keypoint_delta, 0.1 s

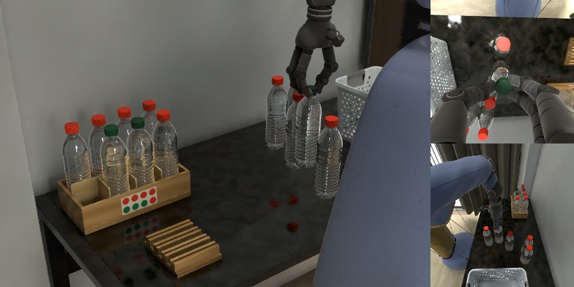R 236 614 1486, -5 100 -3, -85 -6 -52, 20, tips 0 -22 176, 15 20 177, -15 20 178. Camera 1643, -1 46 89, 100 2 0

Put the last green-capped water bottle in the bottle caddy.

R454482478486500493511501509t500528487i500479491m500476490
